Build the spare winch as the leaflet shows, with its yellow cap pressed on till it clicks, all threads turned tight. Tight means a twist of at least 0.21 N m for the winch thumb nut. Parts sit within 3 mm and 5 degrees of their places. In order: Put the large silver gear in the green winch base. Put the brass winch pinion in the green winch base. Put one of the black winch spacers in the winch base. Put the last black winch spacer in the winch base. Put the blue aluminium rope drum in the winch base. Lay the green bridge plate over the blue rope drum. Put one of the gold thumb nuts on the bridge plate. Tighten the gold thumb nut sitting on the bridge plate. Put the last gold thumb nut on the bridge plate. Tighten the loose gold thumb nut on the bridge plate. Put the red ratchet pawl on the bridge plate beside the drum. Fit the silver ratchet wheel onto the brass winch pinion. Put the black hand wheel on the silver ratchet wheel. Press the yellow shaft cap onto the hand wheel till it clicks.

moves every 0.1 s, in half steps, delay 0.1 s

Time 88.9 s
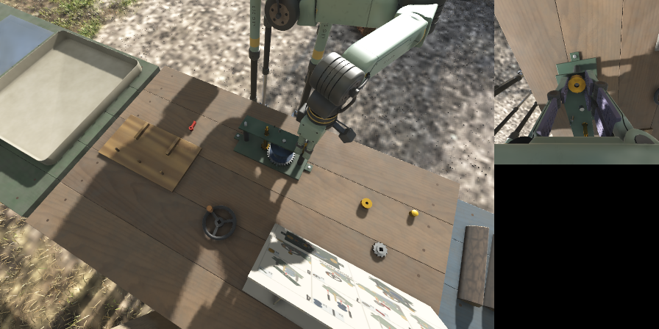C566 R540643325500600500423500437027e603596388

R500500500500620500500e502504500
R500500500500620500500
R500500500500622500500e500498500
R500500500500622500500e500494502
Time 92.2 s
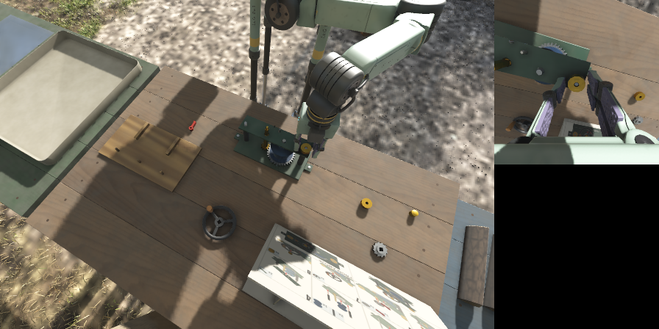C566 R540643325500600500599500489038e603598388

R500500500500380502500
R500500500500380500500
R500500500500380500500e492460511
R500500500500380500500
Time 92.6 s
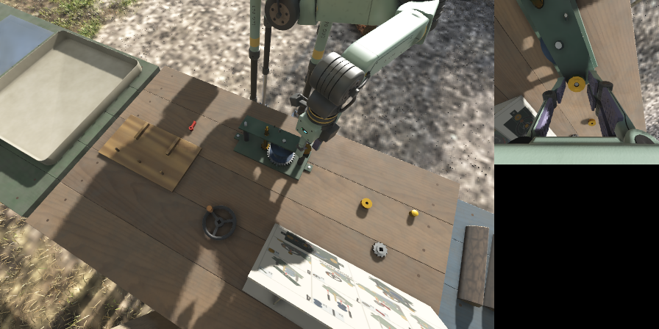C566 R540643325500600500564500577038e602589391

R500498500500382502500e499492504
R500500500500380502500
R500502500500380500500e502508498
R500500500500382500500
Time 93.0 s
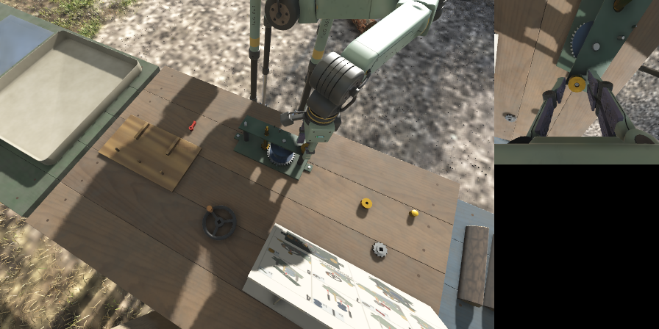C566 R540644325500600500482500598038e601587391

R500500500500380500500e500506498
R502498500500382500500e500504498
R500500500500382500500e502502500
R500500500500378500500e500500500
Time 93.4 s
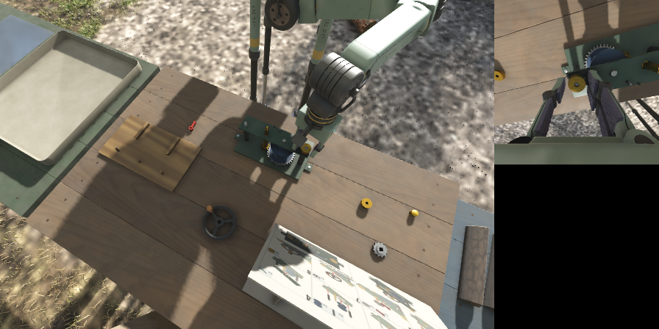C566 R540643325500600500414500550038e601587391

R500500500500378500500
R500500500500380500500e500504498
R500500500500380500500
R498502500500382500500e502506498
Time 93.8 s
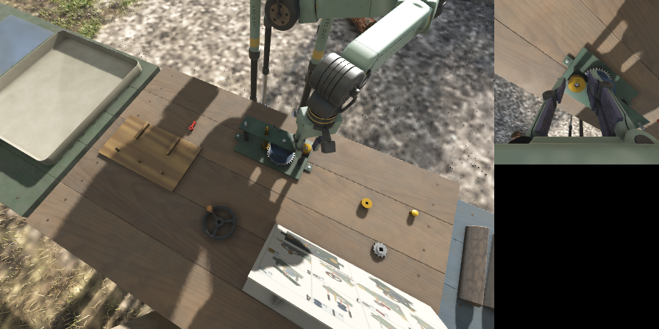C566 R540643325500600500407500464038e601587391

R500500500500380500500e500500500
R500500500500380500500e502504500
R502498500500380500500e500500500
R500500500500408500500
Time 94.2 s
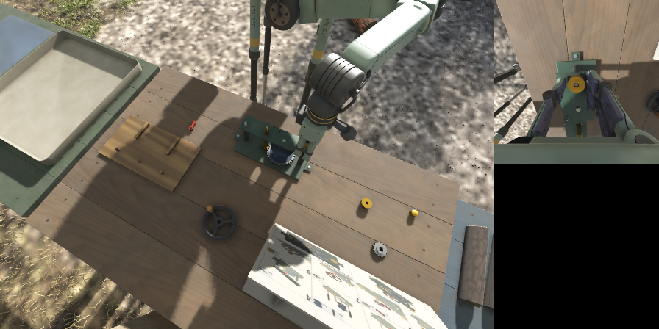C566 R540644325500600500467500405038e601587391

R500500500500452500500
hold
hold
hold
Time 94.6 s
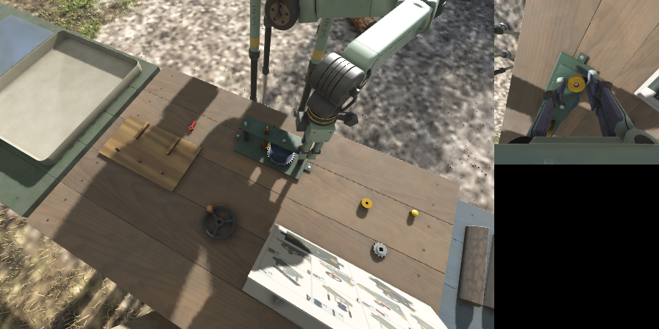C566 R540643325500600500499500400038e601586392

R500500500500500500462
hold
hold
hold
hold
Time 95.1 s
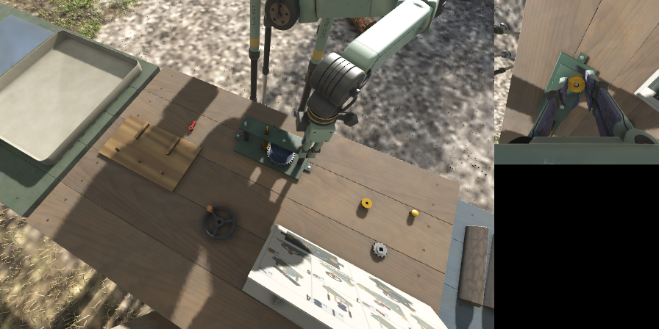C566 R540643325500600500499500400028e601586392

hold
hold
hold
R500500500500528500500
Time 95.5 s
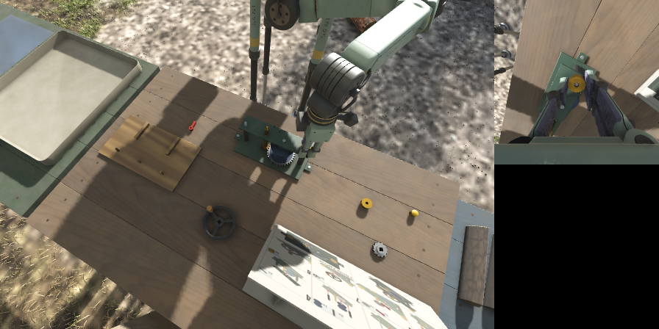C566 R540643325500600500499500400028e601586392

R500500498500574500500
R500500498500608500500
R500500500500618500500e508544487
R500500500500622500500
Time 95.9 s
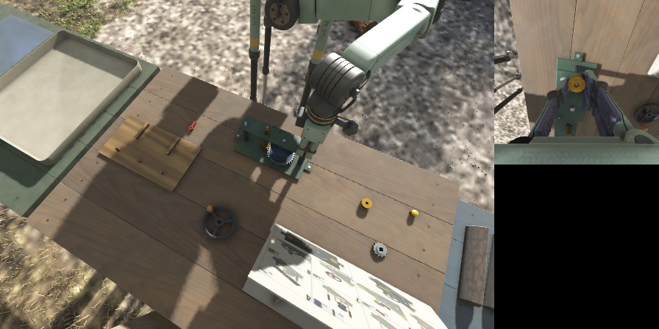C566 R540643325500600500445500416028e602592390

R500500500500620500500
R500500500500620500500
R500500500500622500500e501512496
R500500500500622500500e498496500
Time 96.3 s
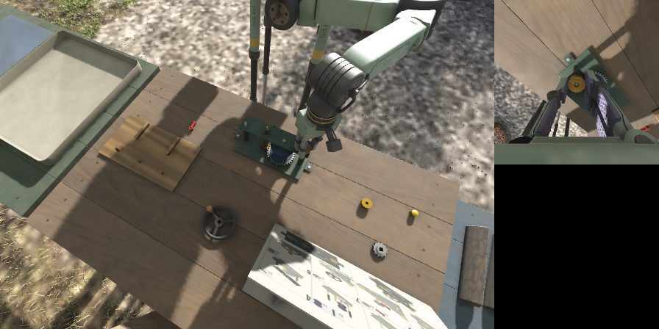C566 R540643325500600500401500489028e603598388

R500500500500620500500
R500500500500620500500e500500500
R500500500500622500500e500494502
R500500500500620500500
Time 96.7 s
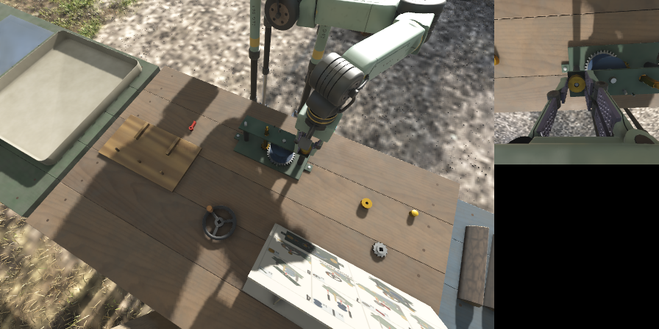C566 R540644325500600500427500569028e603597388

R500500500500622500500e500496502
R500500500500622500500
R500500498500620500500e502510498
R500500498500622500500e500494502
